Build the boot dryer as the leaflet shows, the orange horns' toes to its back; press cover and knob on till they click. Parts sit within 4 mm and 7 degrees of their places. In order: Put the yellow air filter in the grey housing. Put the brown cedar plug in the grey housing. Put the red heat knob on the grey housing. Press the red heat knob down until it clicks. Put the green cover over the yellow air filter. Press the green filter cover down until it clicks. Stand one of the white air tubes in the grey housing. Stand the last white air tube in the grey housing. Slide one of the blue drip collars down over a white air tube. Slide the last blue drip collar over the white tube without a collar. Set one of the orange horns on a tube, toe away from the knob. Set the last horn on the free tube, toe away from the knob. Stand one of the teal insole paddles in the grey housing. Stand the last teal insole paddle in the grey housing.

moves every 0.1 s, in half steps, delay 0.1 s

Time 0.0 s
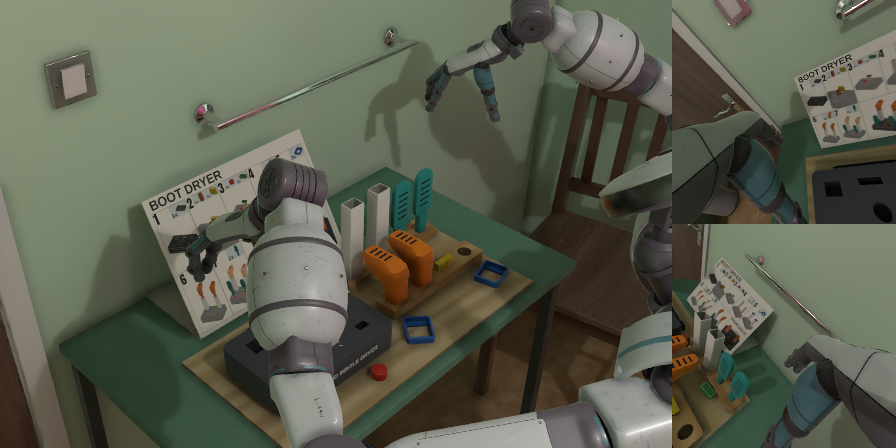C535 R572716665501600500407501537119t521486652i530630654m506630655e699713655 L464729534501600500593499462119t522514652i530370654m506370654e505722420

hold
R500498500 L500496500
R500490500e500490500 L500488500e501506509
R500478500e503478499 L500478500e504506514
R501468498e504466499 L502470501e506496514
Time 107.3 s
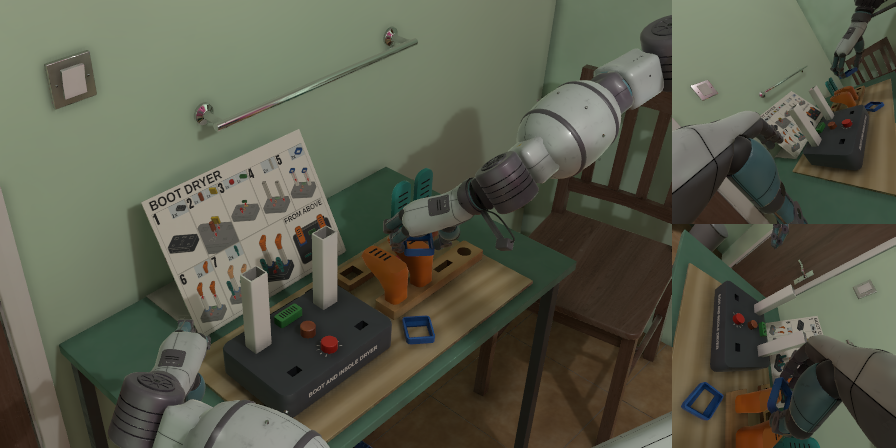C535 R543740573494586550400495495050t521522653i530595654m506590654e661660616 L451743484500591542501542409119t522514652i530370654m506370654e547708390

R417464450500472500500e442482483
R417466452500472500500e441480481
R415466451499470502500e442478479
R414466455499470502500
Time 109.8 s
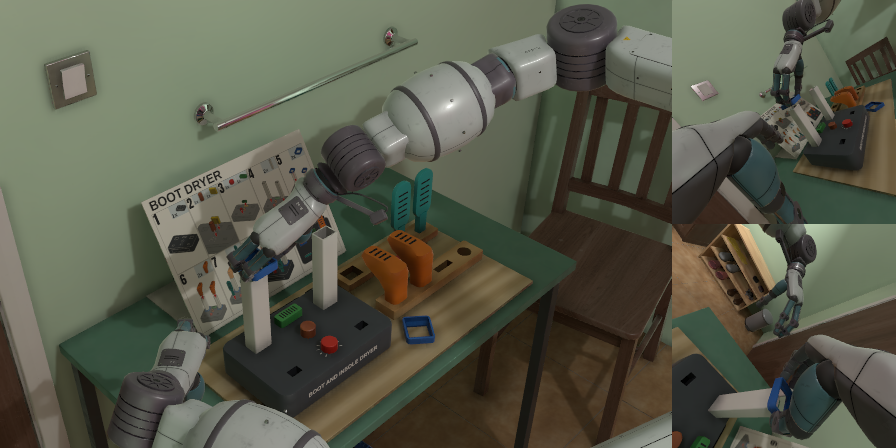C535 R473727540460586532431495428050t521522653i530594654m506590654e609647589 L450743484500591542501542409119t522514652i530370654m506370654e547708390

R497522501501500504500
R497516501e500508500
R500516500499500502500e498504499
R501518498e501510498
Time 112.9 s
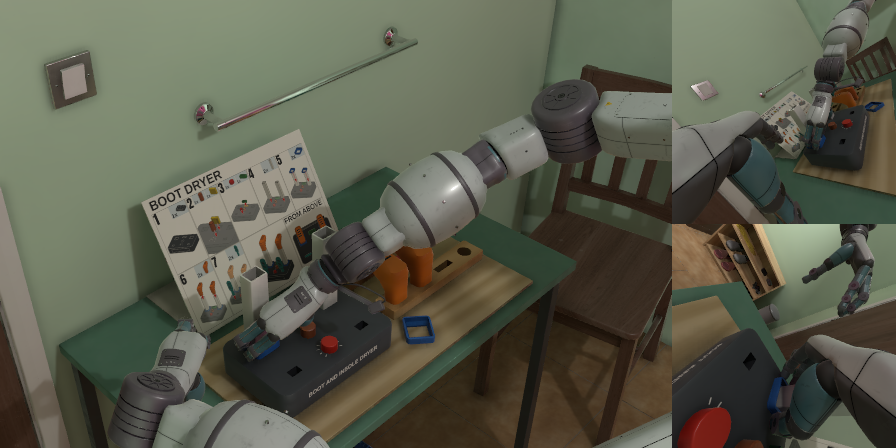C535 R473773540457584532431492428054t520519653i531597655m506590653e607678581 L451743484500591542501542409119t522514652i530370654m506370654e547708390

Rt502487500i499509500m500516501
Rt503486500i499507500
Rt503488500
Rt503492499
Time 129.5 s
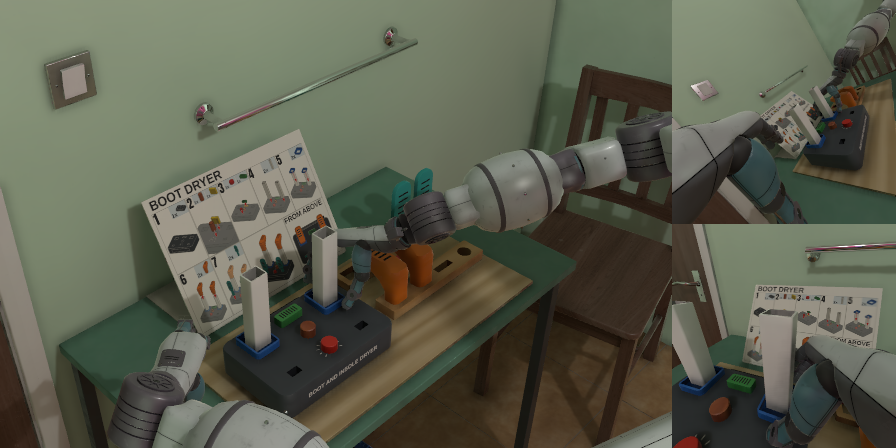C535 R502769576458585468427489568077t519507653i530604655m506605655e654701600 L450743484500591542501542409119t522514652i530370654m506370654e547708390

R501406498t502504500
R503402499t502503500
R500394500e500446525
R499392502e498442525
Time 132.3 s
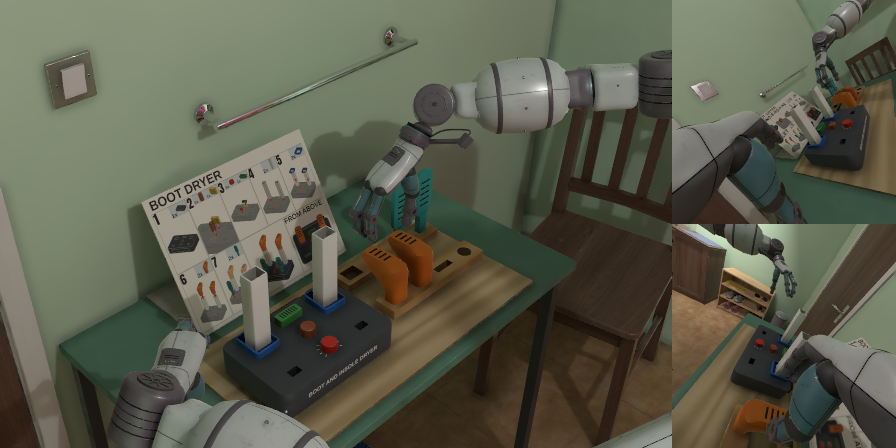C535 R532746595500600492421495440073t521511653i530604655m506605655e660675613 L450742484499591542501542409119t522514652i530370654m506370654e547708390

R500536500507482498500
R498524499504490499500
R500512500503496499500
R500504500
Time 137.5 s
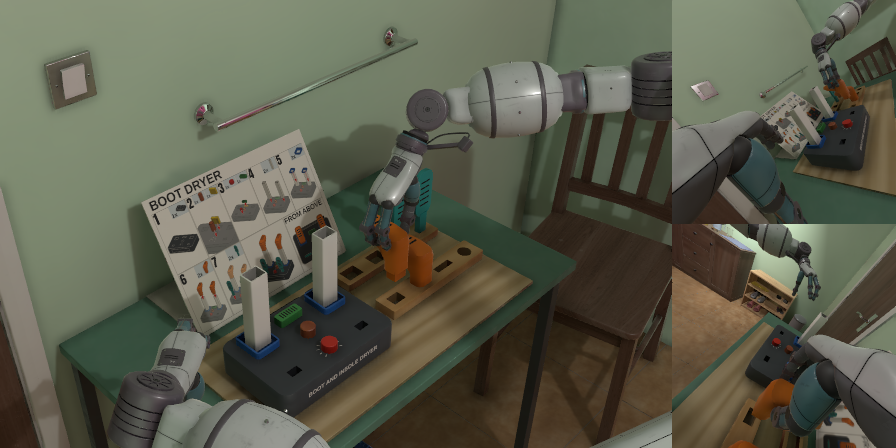C535 R534745591503600496430500429040t522528653i529589654m505589654e657674612 L450742484500591542501542409119t522514652i530370654m506370654e547708390

R474402462e479464501
R463418446500498500500e464472495
R454440428502498501500e453480489
R442456420e443486482
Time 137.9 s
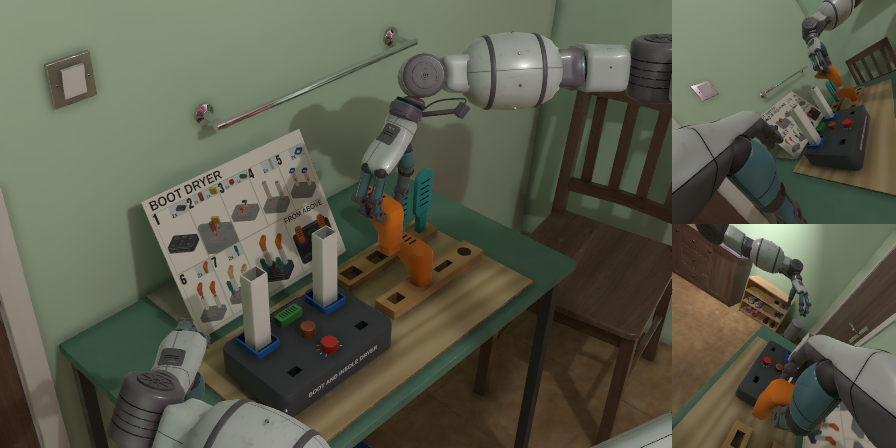C535 R529725583504600496430500428040t522528653i529589654m505589654e653666613 L451743484500591542501542409119t522514652i530370654m506370654e547708390

R433460422501500503500e433488474
R427464428e426488468
R422468435501500503500e422488462
R419470440e417488456
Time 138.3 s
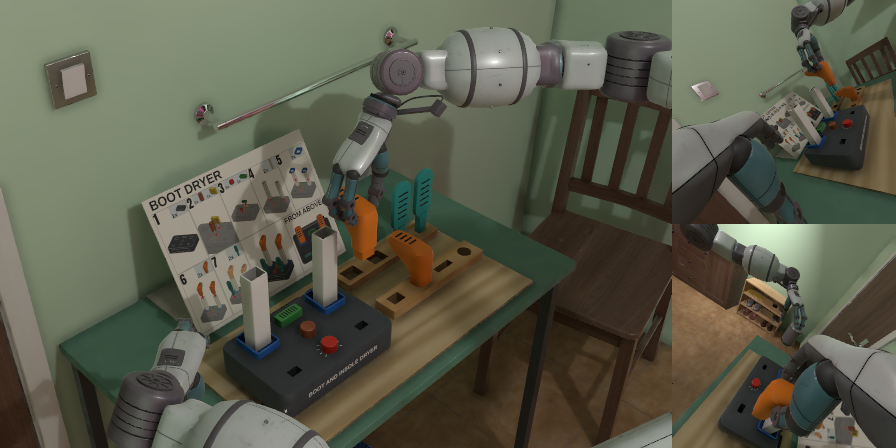C535 R515716567503600497431500428040t522528653i529589654m505589654e638663607 L450743484499591542501542409119t522514652i530370654m506370654e547708390

R413466444501498503500t501524494e415484451
R409468450e415482445
R407470455501500503500e415480439
R406468459503500505500
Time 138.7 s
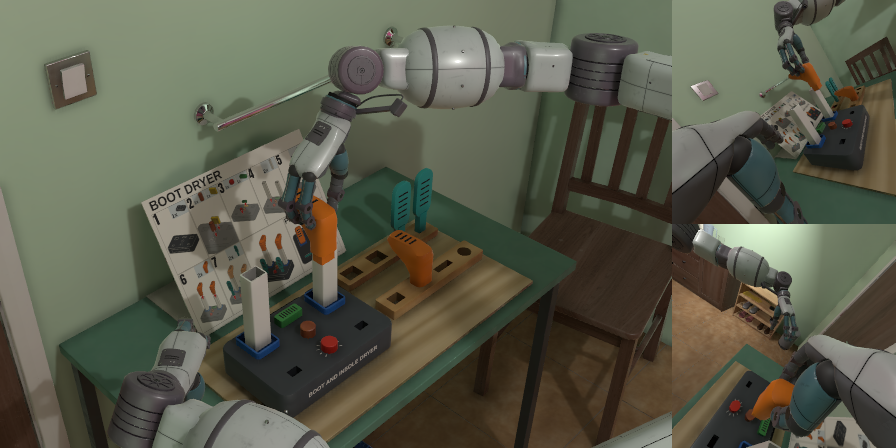C535 R496710555502600498431500427040t521528653i529588654m505589654e619660596 L451743484500591542501542409119t522514652i530370654m506370654e547708390

R405466461
R412478465
R423492473
R446508485503500503500
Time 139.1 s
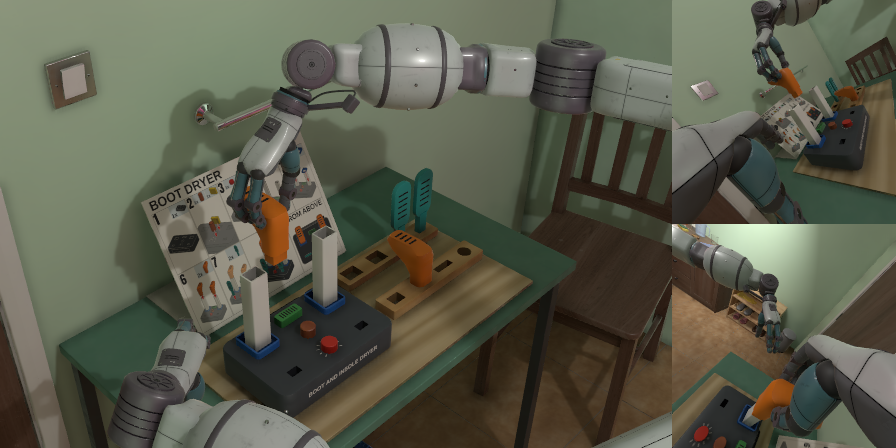C535 R475703546501600498432499427040t521528653i529588654m505589654e600656579 L451743484500591542501542409119t522514652i530370654m506370654e547708390

R475522494
R495522503
R503512505
hold
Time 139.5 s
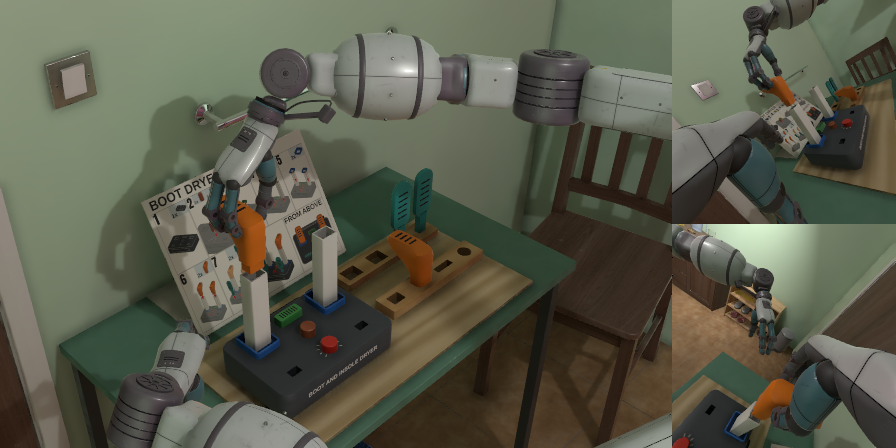C535 R468707544500600500432500427040t521528653i529588654m505589654e594656571 L450743484500591542501542409119t522514652i530370654m506370654e547708390

hold
hold
hold
hold
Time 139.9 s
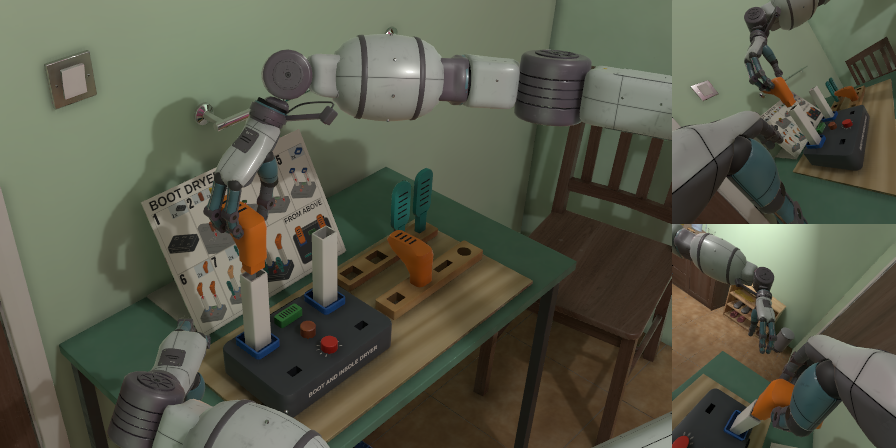C535 R468707544499600500432499427040t521528653i529588654m505589654e594657572 L450743484500591542501542409119t522514652i530370654m506370654e547708390

hold
hold
hold
R497508501497500497500
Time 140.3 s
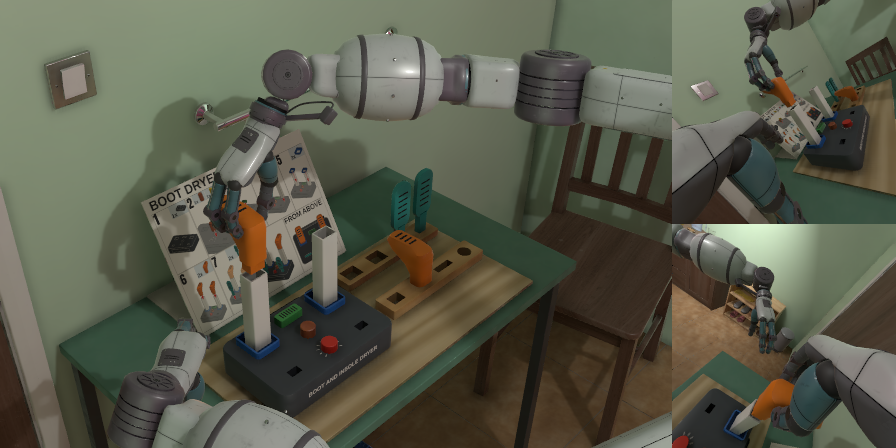C535 R468707544499600500432499427040t521528653i529588654m505589654e594657572 L450743484500591542501542409119t522514652i530370654m506370654e547708390

R497514503495500496500
R497516503
R499512504
R500512500t500524494
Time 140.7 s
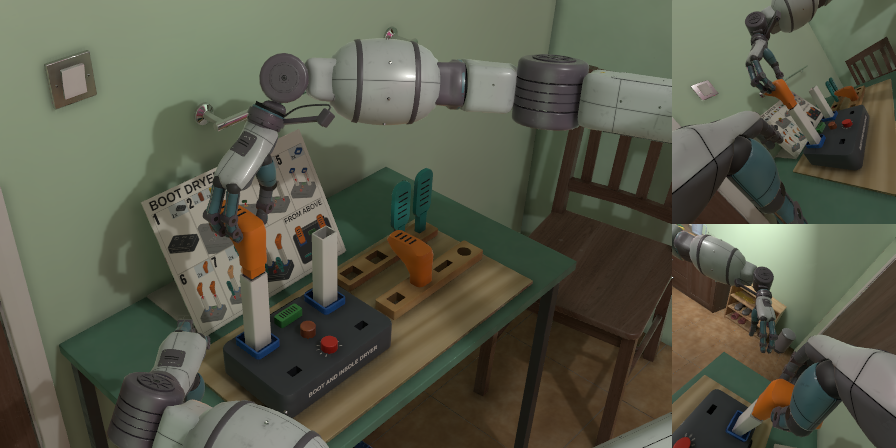C535 R467709545501600497432499427040t521528653i529588654m505589654e593658570 L450743484500591542501542409119t522514652i530370654m506370654e547708390

R501516498
R500520500e501502498
R500524500
R499522502
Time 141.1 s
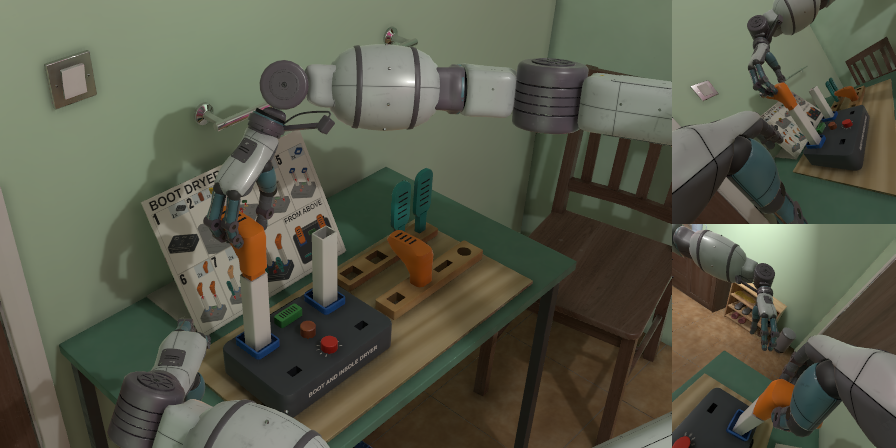C535 R467713545501600497431499427040t520528653i529588654m505589654e593659569 L450743484500591542501542409119t522514652i530370654m506370654e547708390

R502522501
R500506500
R500502500
hold
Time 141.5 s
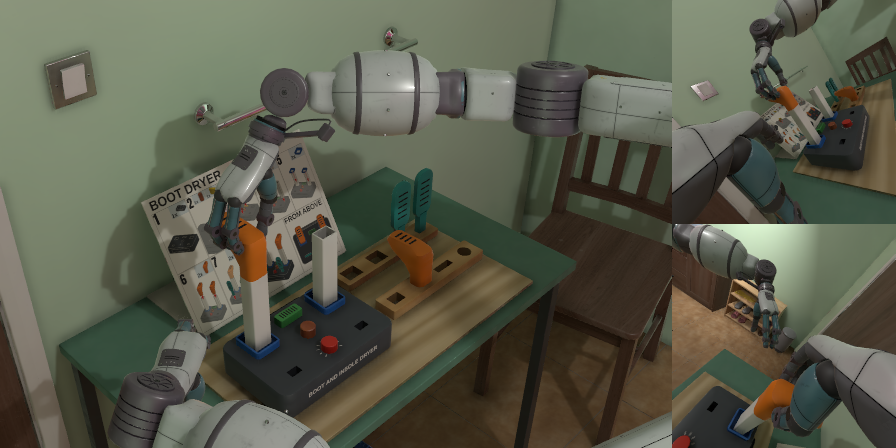C535 R468716545501600497432499427040t520528653i529588654m505589654e593660569 L451743484500591542501542409119t522514652i530370654m506370654e547708390

hold
R499500502
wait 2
Rt501518496i500488497m501493498
Rt500506499i500496499m500498499
Rt500499500i500501500m499500500
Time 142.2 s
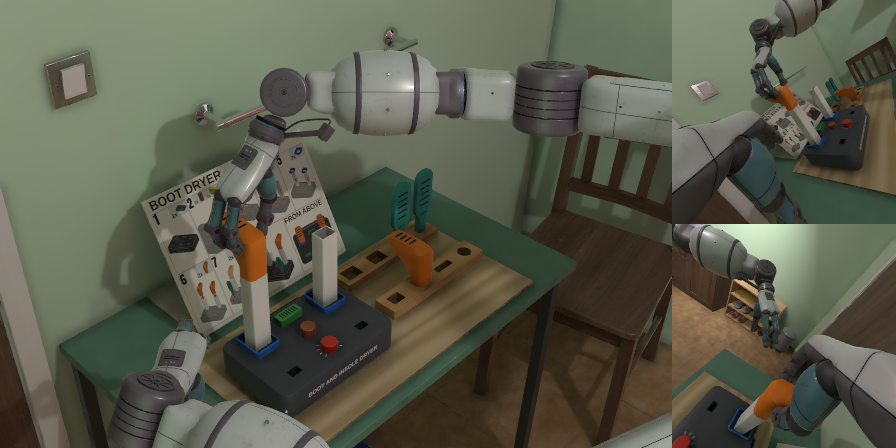C535 R467716545501600497432499427040t520528653i529588654m505589654e593660569 L450743484500591542501542409119t522514652i530370654m506370654e547708390

Rm500501500
Ri500501500
Rt500500499i500501500m500501500
Rt500498500i500503500m500503500
Rt500493500i500507500m500507500
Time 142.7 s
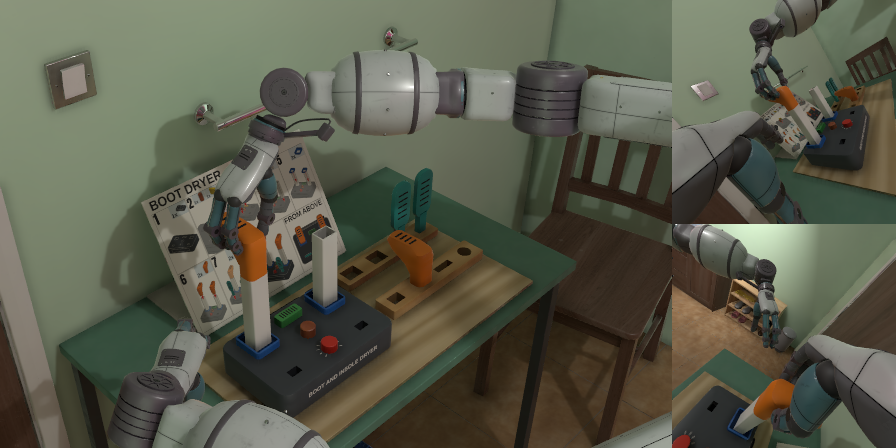C535 R467716545501600498431499427045t520525653i529591654m505591654e593660569 L450743484500591542501542409119t522514652i530370654m506370654e547708390

Rt501492501i500507500m500508500
Rm501504500
Rt501498500
hold
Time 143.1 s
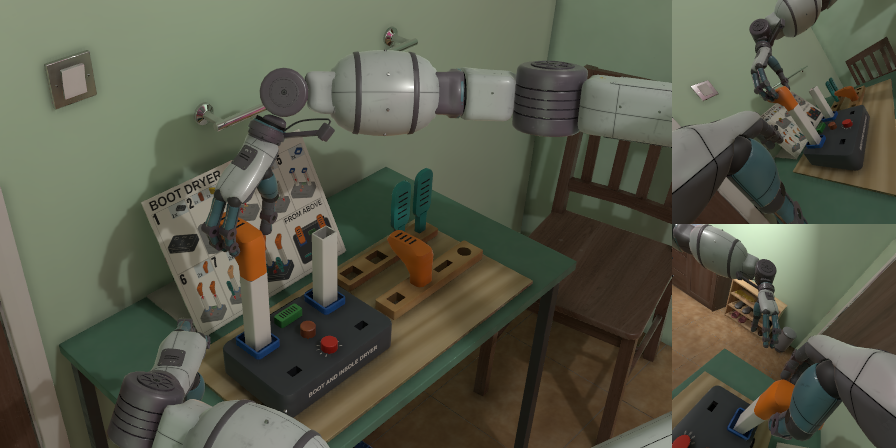C535 R467716545501600498431499427060t521518653i529598654m506599655e593660569 L450743484500591542501542409119t522514652i530370654m506370654e547708390

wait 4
R500498500
R500486500
R500470500
R502448501
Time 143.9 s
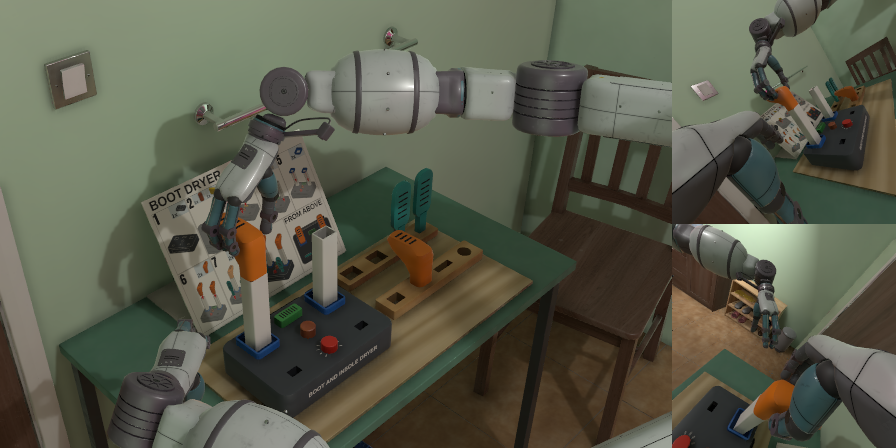C535 R467713545501600498431499427060t521518653i529598654m506598655e593659569 L450743484500591542501542409119t522514652i530370654m506370654e547708390

R509436505
R532446523e530474543
R559470544e555488570
R575502560e570510582
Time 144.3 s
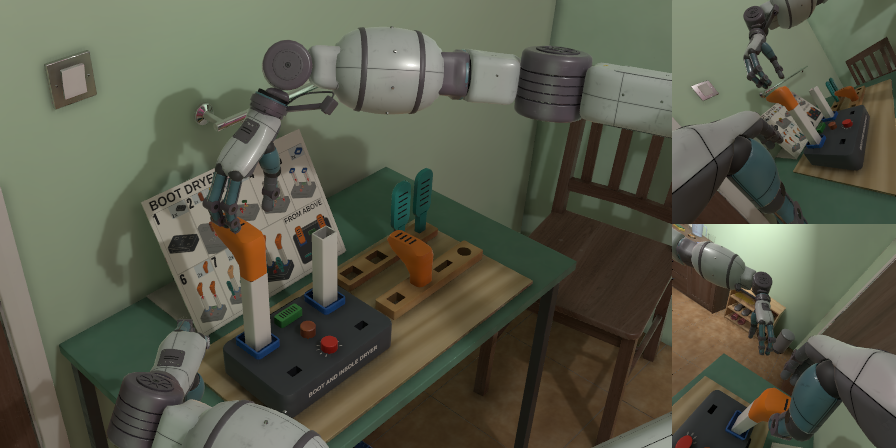C535 R470702547501600498432499427060t521518653i529598654m506598655e596654574 L450743484500591542501542409119t522514652i530370654m506370654e547708390

R580526564e575524579
R580538564e578528571
R579536561499502497500e578524563
R580534559e578522557
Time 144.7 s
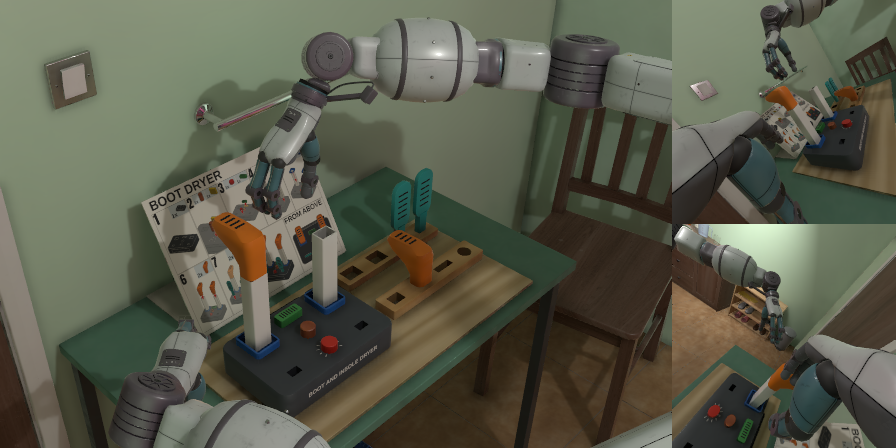C535 R487706560501600498431499427060t521518653i529598654m506598655e612658591 L451743484500591542501542409119t522514652i530370654m506370654e547708390

R581538560e578522552
R581536562e579520549
R578534563e578516544
R579534561e578514538
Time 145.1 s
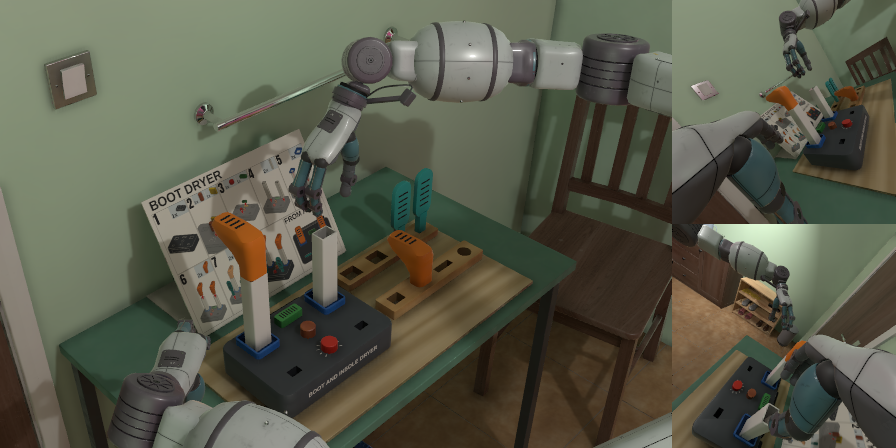C535 R507714574501600498431499428060t521518653i529598654m506598655e634663605 L450743484500591542501542409119t522514652i530370654m506370654e547708390

R580536559e577514533
R577532561e576510531
R579538561e575510528
R578540559
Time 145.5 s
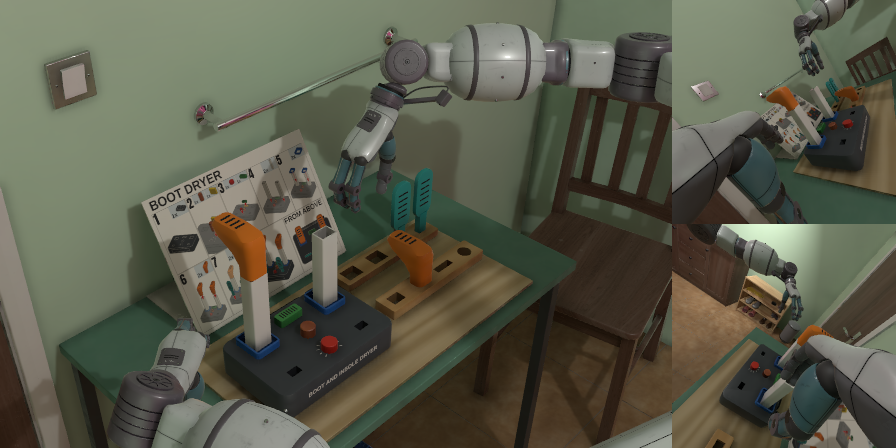C535 R522720586501600498431499428060t521518653i529598654m506598655e648665611 L450742484499591542501542409119t522514652i530370654m506370654e547708390

R576540558
R571552554501502498500
R564568550
R552580540e541520505
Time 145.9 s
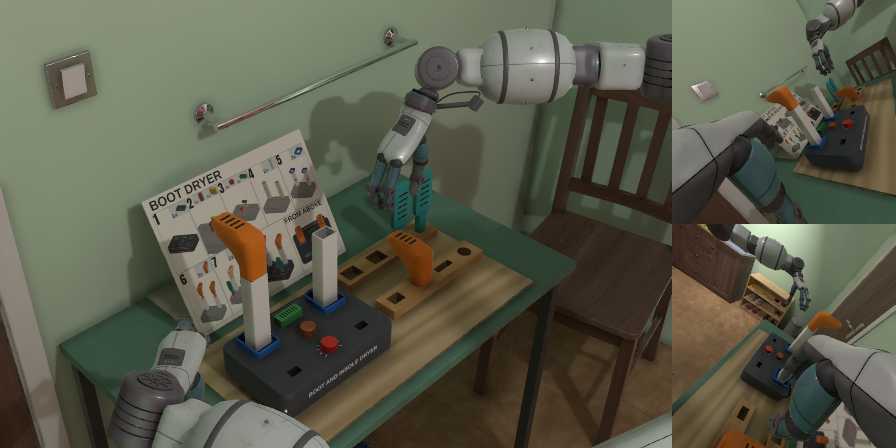C535 R539730599502600498430500428060t521518653i529598654m506598655e664668616 L450743484500591542501542409119t522514652i530370654m506370654e547708390

R541588530e527522500
R525592521e512528495
R513590511e499532491
R505576504e492530491
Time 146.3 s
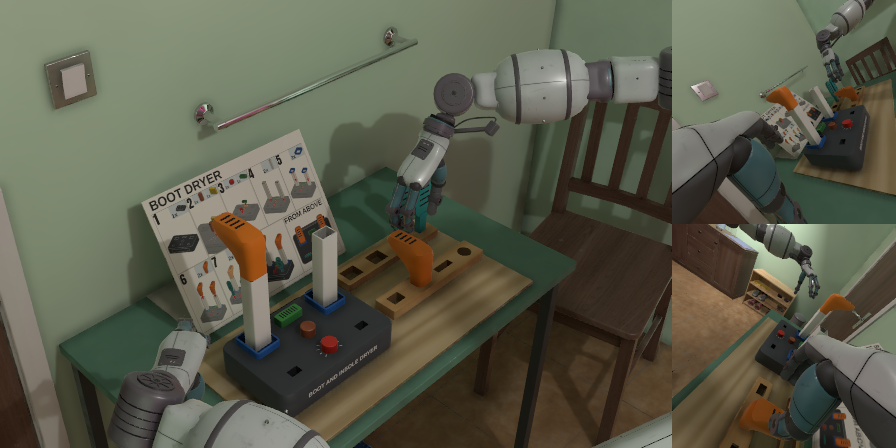C535 R548749606502600498430500429060t521518653i529598654m506598655e670674616 L451743484500591542501542409119t522514652i530370654m506370654e547708390

R501560503500500500500e492524491
R502556501
R500550500
R501542498
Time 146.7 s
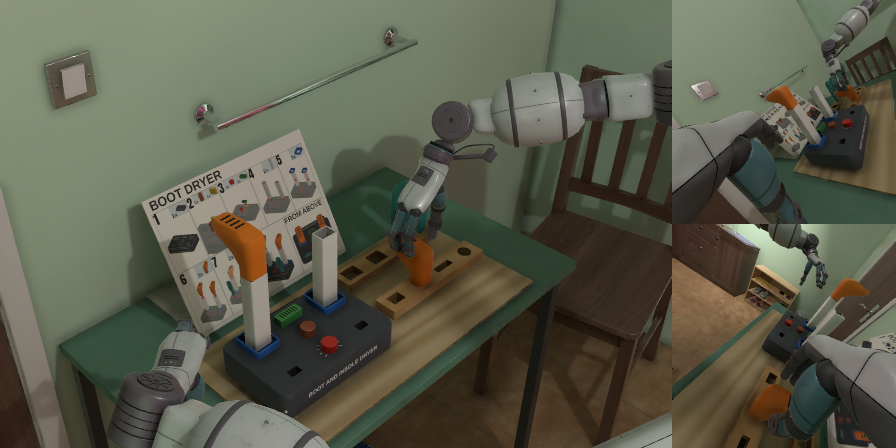C535 R549763606502600497430500428060t521518653i529598654m506598655e669680614 L450743484500591542501542409119t522514652i530370654m506370654e547708390

R500532500
R500518500
hold
hold
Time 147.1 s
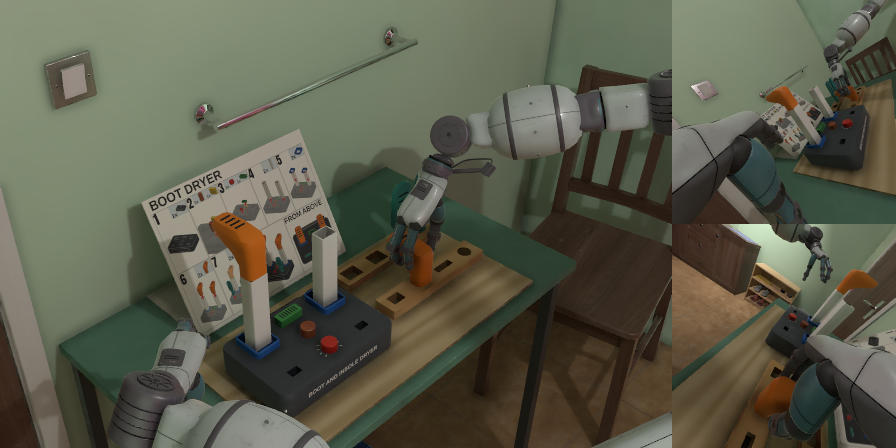C535 R549771606502600497430500428060t521518653i529598654m506598655e667683612 L450743484500591542501542409119t522514652i530370654m506370654e547708390

hold
hold
R494500500499500496500t500502500i500498500m500498500
R490498499501500492500t500505500i500495500m500495500
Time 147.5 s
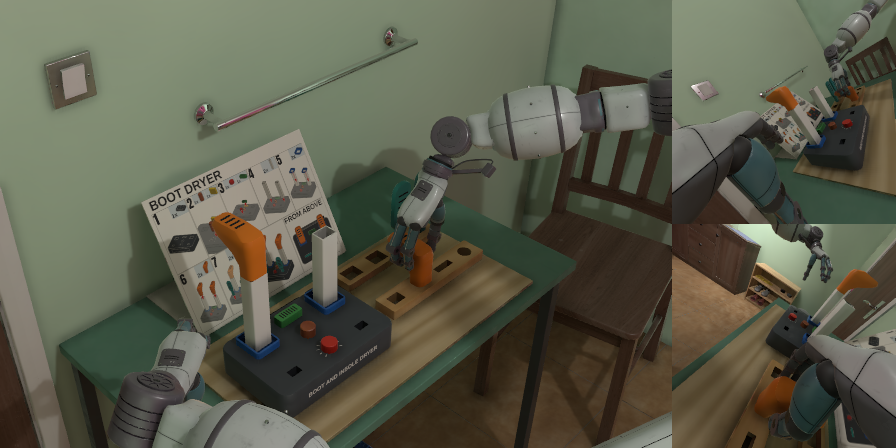C535 R549771606502600497430500428060t521518653i529598654m506598655e667683612 L450743484500591542501542409119t522514652i530370654m506370654e547708390

R492498498501500492500m500495500
Rt500504500i501495500m500495500
Rt500504500i501495500m500495500
Ri500495500m500495500
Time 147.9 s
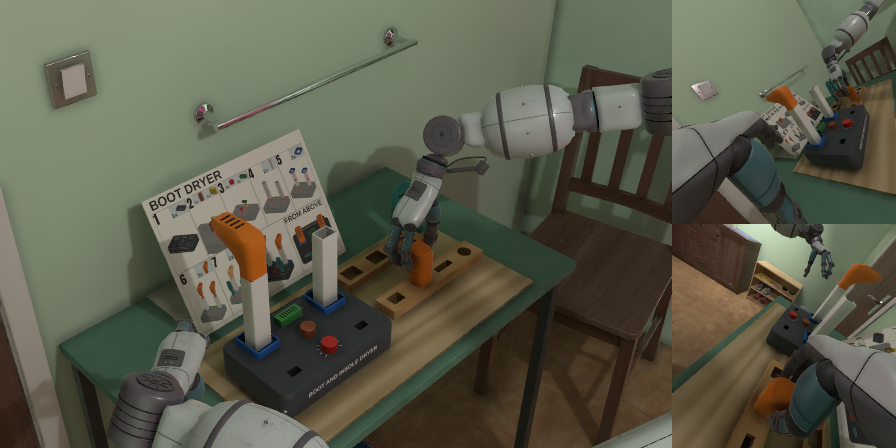C535 R548771606507600497430503429050t521522653i530593655m506593655e664683611 L450743484500591542501542409119t522514652i530370654m506370654e547708390

Rt500498500i500495500m500495500
Ri500495500m500499500
Rt500504500i500498500m500499500
Rt501516498i500493499m500496499
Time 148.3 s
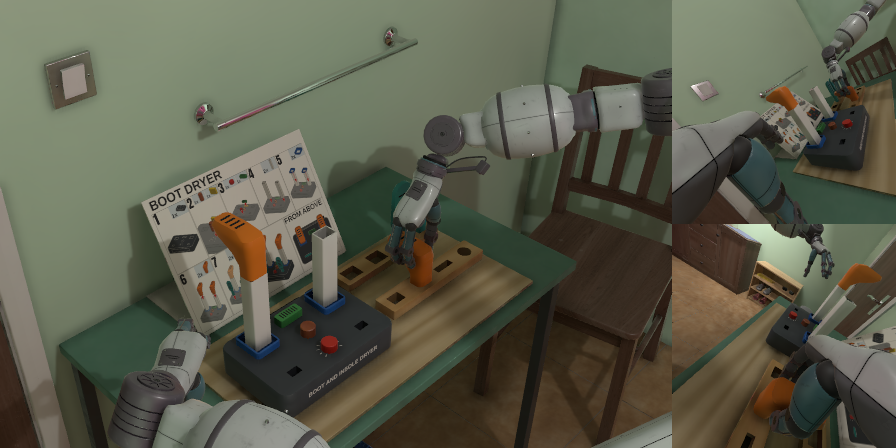C535 R548770606507600497430503429045t521521653i530587655m506588655e664683612 L450743484500591542501542409119t522514652i530370654m506370654e547708390

Rt502525495i499488496m500493497
R500498500t502526494i499484495m500492497
R500486500t502526494i500482495m500490497
R500470500
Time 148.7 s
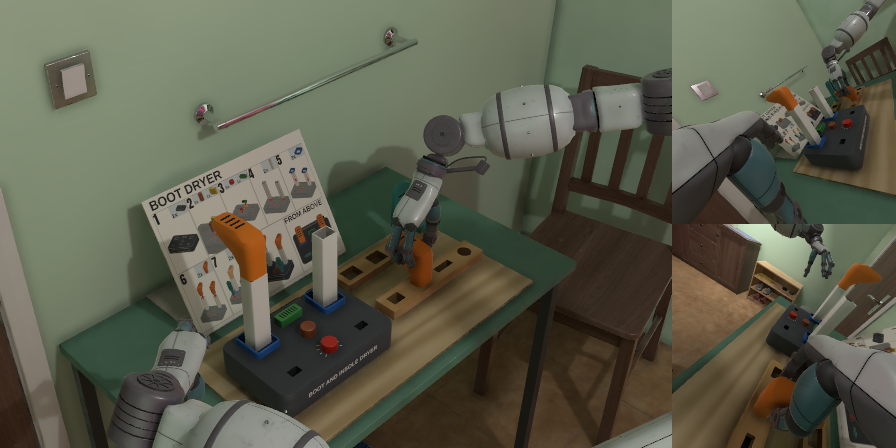C535 R548770606507600497430503428041t521526653i529587654m506587654e664682612 L450743484500591542501542409119t522514652i530370654m506370654e547708390

R500454500e507474511
R498442499
R491424495
R483412488
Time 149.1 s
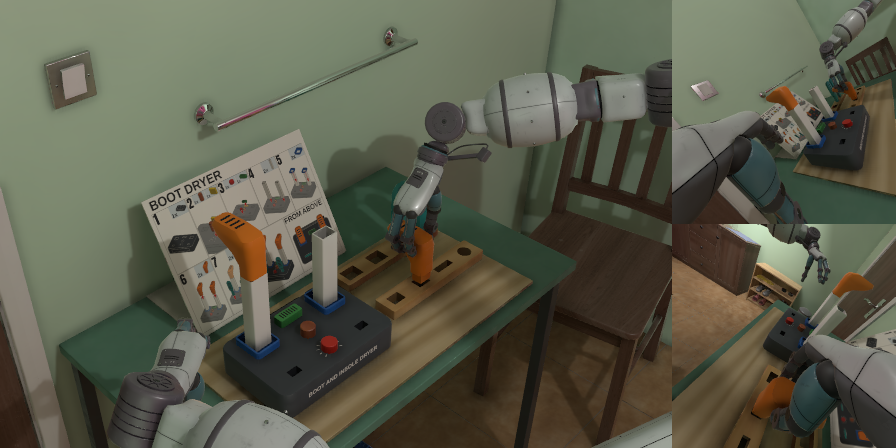C535 R548761606507600498430503429040t521525653i530586654m506587654e665678613 L450743484500591542501542409119t522514652i530370654m506370654e547708390

R470406482499500502500
R458410474e474466502
R446416466501500503500e459468497
R435422460e450474492
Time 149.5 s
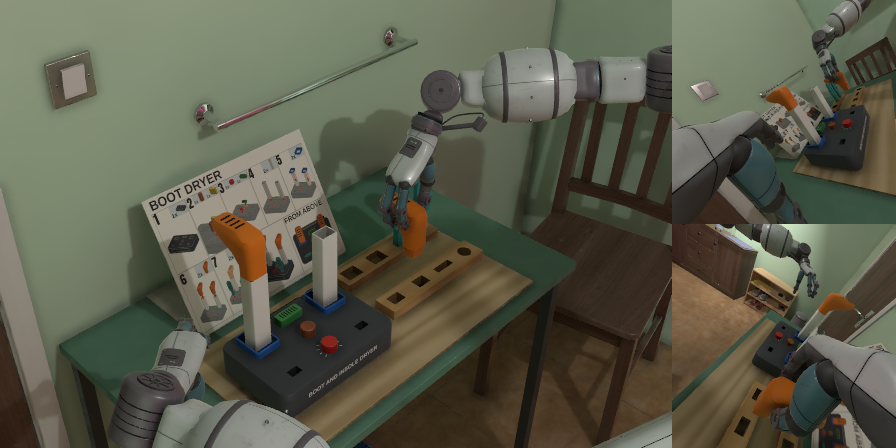C535 R542742602506600497430502429040t521525653i530586654m506587654e663672615 L451743484500591542501542409119t522514652i530370654m506370654e547708390

R432428457e443478488
R432432457501500503500e442478485
R431428459501500504500e440476483
R432428457501500504500e439474480
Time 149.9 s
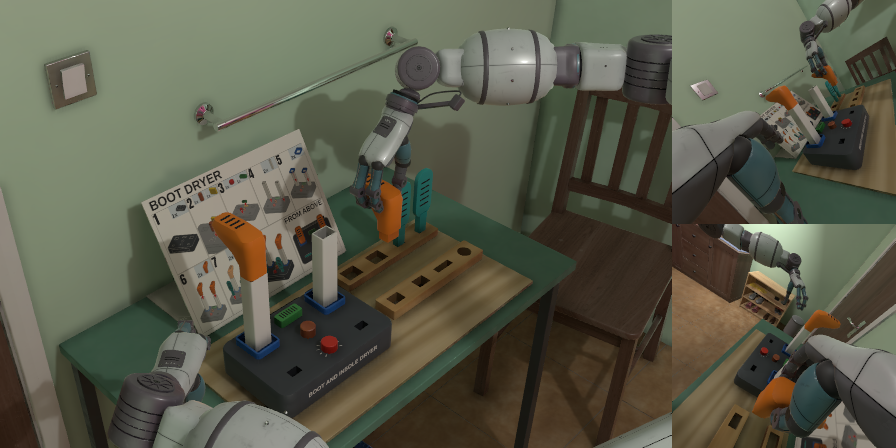C535 R527726593504600498430502429040t521525653i530586654m506587654e651666612 L450743484500591542501542409119t522514652i530370654m506370654e547708390

R434432456
R432430457501500503500
R430430456503500505500
R432440457
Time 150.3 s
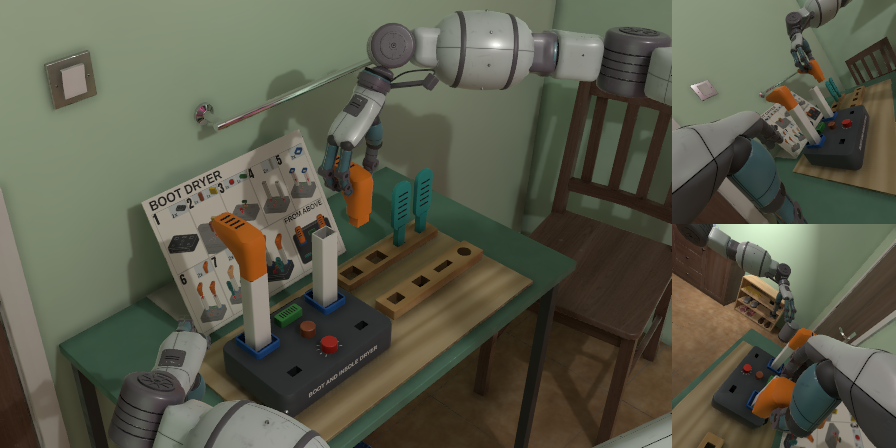C535 R512710584502600499430501429040t521525653i530586654m506587654e637661607 L451743484500591542501542409119t522514652i530370654m506370654e547708390

R444478465501500503500
R460518474e463502478
R478538489e485510489
R492530499
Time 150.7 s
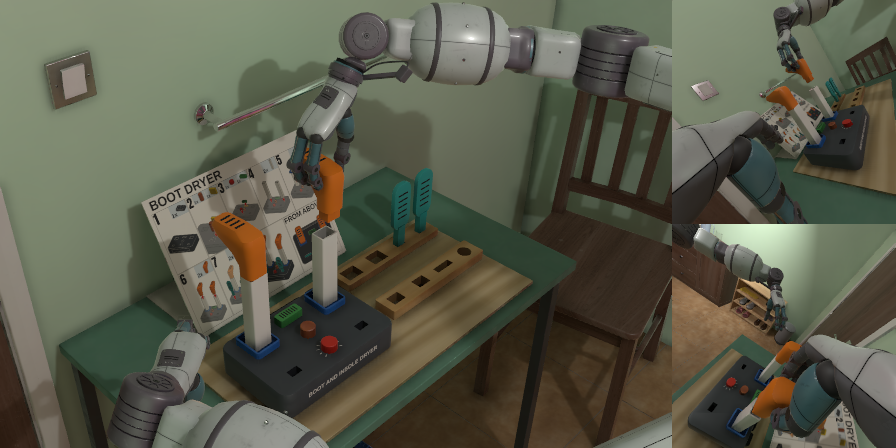C535 R500705576501600500430500428040t521525653i530586654m506587654e625658601 L450743484500591542501542409119t522514652i530370654m506370654e547708390

R502514501
R503504499499500502500
hold
hold
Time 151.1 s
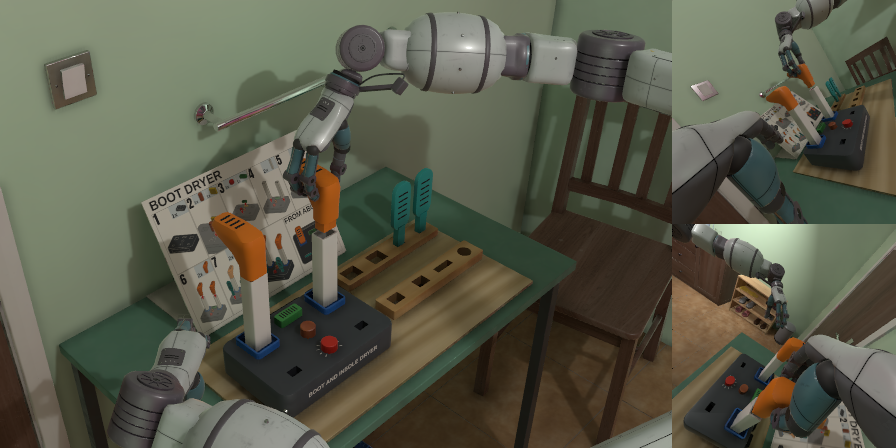C535 R499709576500600500430500428040t521525653i530586654m506587654e625660600 L450743484499591542501542409119t522514652i530370654m506370654e547708390

hold
hold
hold
hold
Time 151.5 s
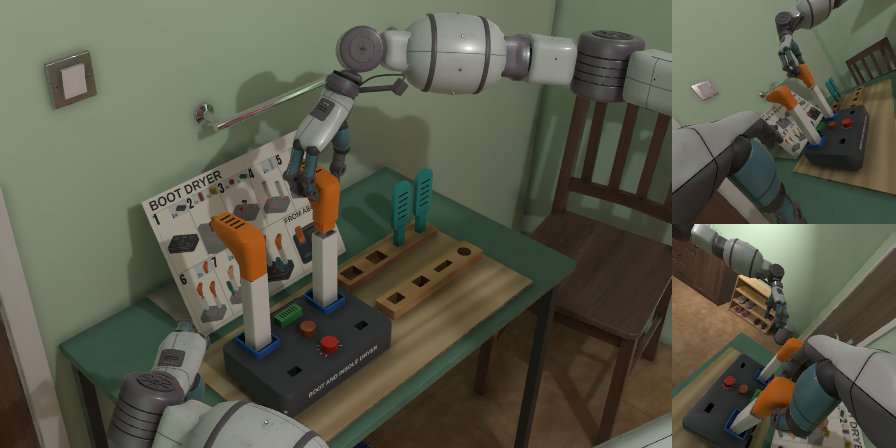C535 R498709576500600500430500428040t521525653i530586654m506587654e625660600 L450743484500591542501542409119t522514652i530370654m506370654e547708390

R498504499503500497500
R494508500504502495500
R492512498
R496516501501502498500
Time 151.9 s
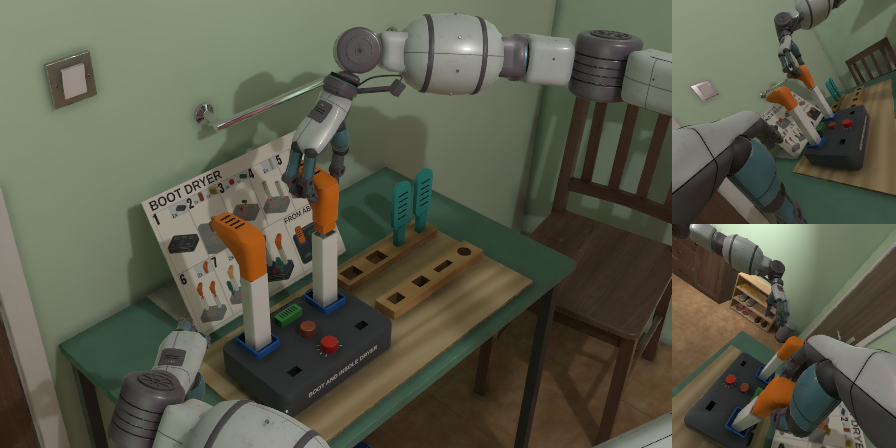C535 R498710576502600501430502429040t521525653i530586654m506587654e623660600 L450743484500591542501542409119t522514652i530370654m506370654e547708390

R499518502
R502516501
R502518501
R500522500
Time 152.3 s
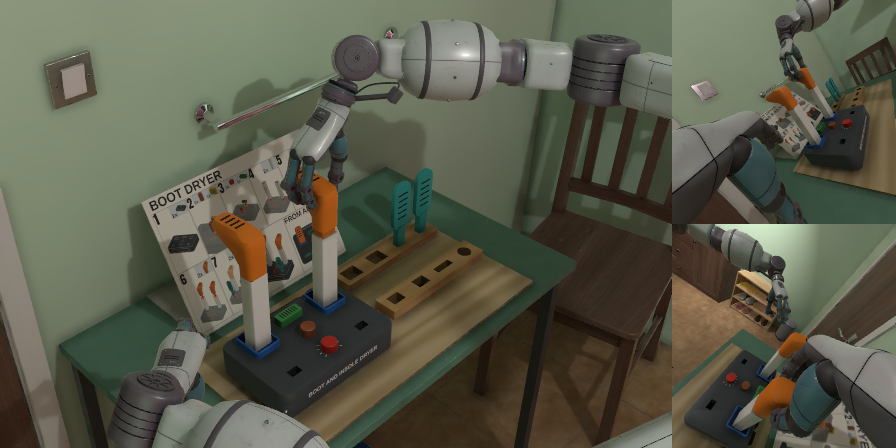C535 R498714576502600501429503429040t521525653i530586654m506587654e623661599 L450743484500591542501542409119t522514652i530370654m506370654e547708390

R498524499
R498520499
R500508500
R502502501
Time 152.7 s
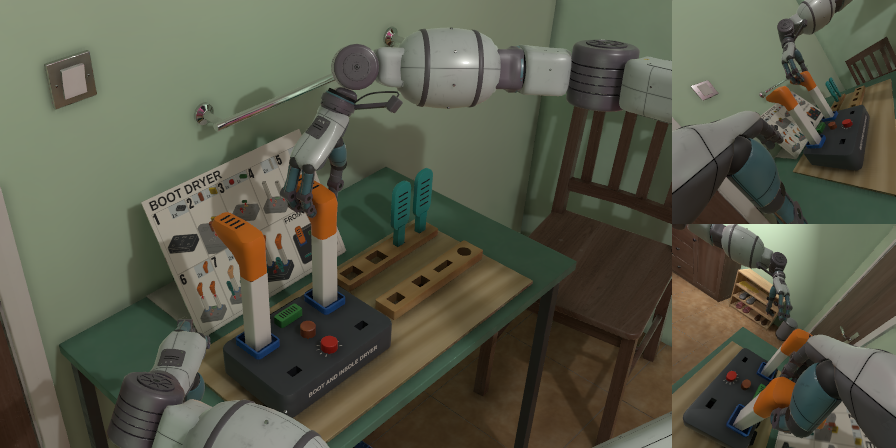C535 R497718576502600501429502429040t521525653i530586654m506587654e623664598 L450743484500591542501542409119t522514652i530370654m506370654e547708390

R502500501
hold
hold
hold
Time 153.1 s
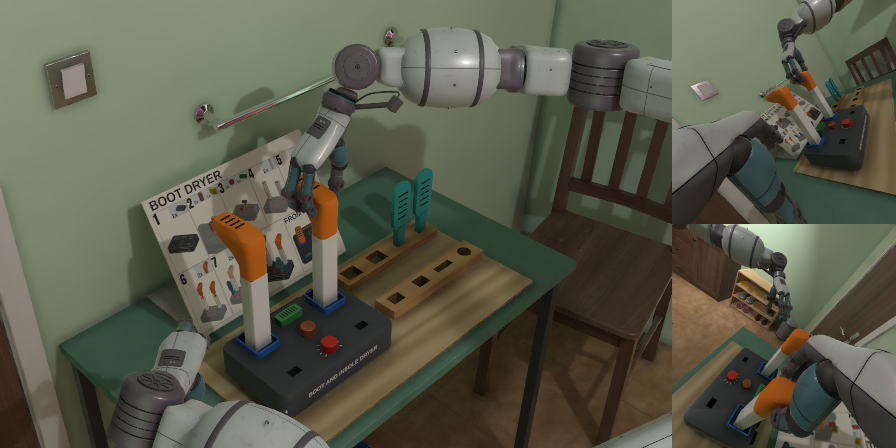C535 R498718576502600501429503429040t521525653i530586654m506587654e623664599 L450743484500591542501542409119t522514652i530370654m506370654e547708390

hold
Rt501514498i499492499m500495499
Rt500499500i500499500m500499500
Ri500501500m500501500
hold
Rt500501500i500501500m500501500
Rt500499500i500501500m500501500
Rt500497500i500504500m500504500
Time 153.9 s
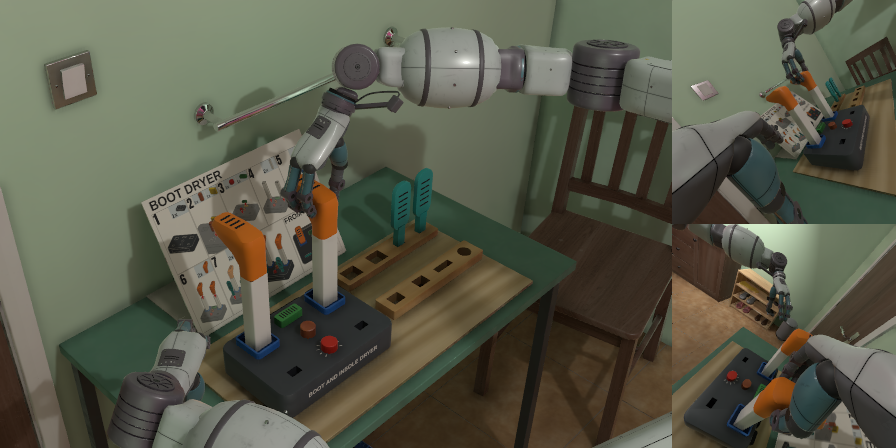C535 R498718576502600501429502429045t521523653i530588654m506589654e623664599 L450743484500591542501542409119t522514652i530370654m506370654e547708390

Rt500497500
Rt500498500i500503500m500504500
Rt500501500i500502500
hold
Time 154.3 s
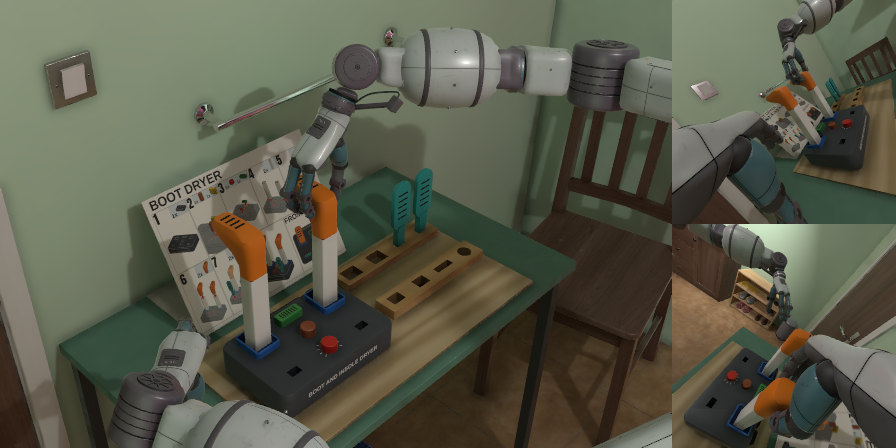C535 R498718576502600501429503429052t521520653i530592654m506593655e623664599 L450743484500591542501542409119t522514652i530370654m506370654e547708390

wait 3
R500492500
R500478500
R500458500e499472504
R500436500500502500500
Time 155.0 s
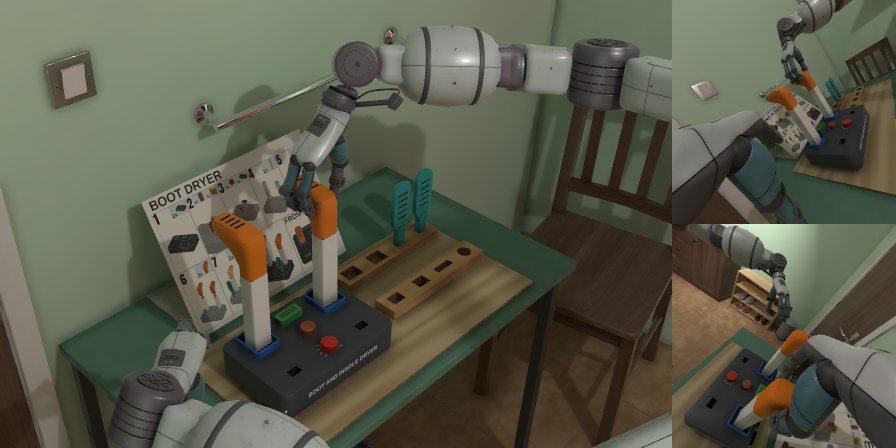C535 R498716576502600501429503429051t521522653i530593654m506594655e623663599 L450743484500591542501542409119t522514652i530370654m506370654e547708390

R503420503500512500500
R510422509500526500500
R516434522499534502500
R524450535501538503500e552468534
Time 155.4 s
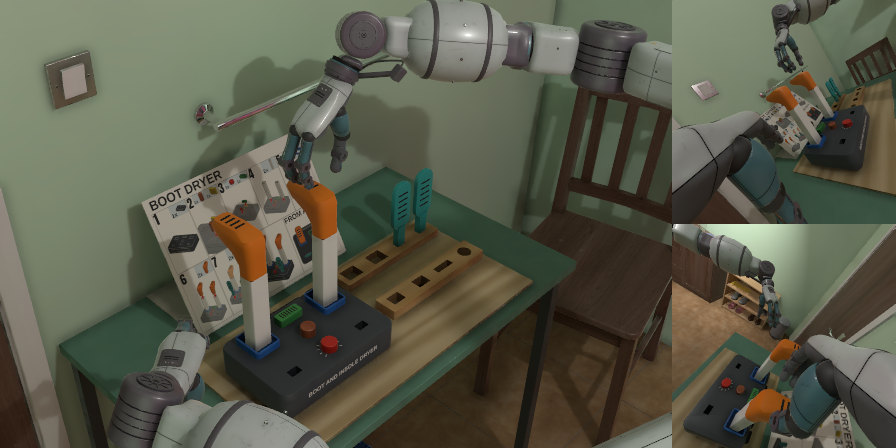C535 R498701577503600501423503437051t521522653i530593654m506594655e626655601 L450743484500591542501542409119t522514652i530370654m506370654e547708390

R534474551499538502500e562476537
R542494564499536504500e572490538
R550516573499536504500e578500538
R556524579501536503500
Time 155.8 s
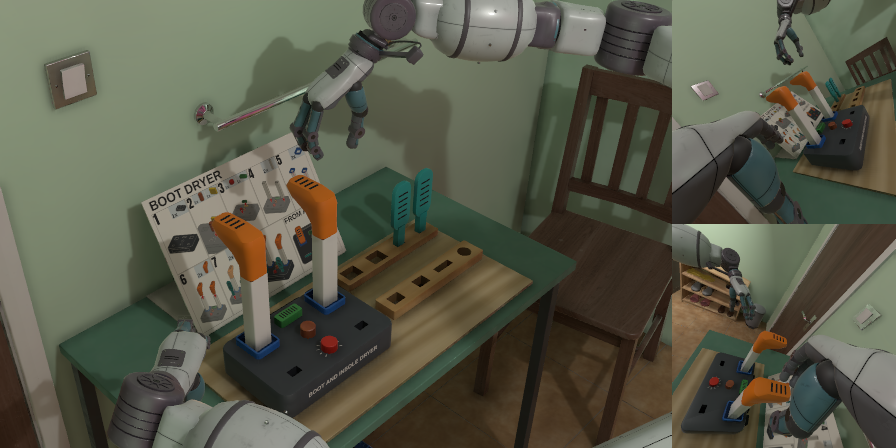C535 R505694587501600501408501461051t521522653i530593654m506594655e638650609 L451743484500591542501542409119t522514652i530370654m506370654e547708390

R557528584501536503500
R557528584499538502500
R557528584499538502500
R557528584501536503500e572498519
